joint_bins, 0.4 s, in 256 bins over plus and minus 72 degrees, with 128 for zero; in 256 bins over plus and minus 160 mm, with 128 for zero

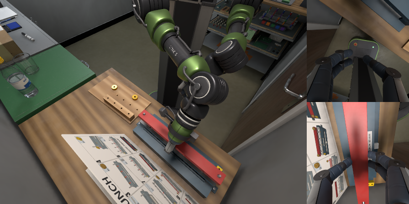R joints -43 26 61 -36 -74 -108, 536 121 116, -4 1 -100, -92 40 4, 29, tips 0 -19 144, 12 27 146, -12 27 146. L joints -6 -23 115 39 -85 99, 319 128 103, 0 0 -100, 7 -100 0, 22, tips 0 20 145, 12 -19 147, -12 -19 147. Torso joints 812. Base. Camera 733 97 604, -55 -17 -82, -33 95 2

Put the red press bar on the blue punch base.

128 128 127 128 129 129 28 128 128 128 128 128 128 128 128 128 128 128 128 128 128 128 45 128 128 128 128 128 128 128 128 128 128 128 128 128
